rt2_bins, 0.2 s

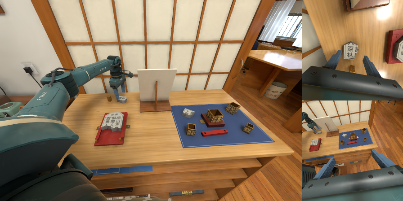R 286 -255 398, 64 44 -63, 61 -79 7, 110. L 520 545 66, 0 -1 -100, -97 -26 0, 67. Base. Head 32 36. Camera 103 46 465, 68 43 -59, 53 -85 0

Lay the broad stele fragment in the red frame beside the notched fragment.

0 128 128 128 128 128 128 0 129 130 124 128 128 128 100 128 128 128 128 128
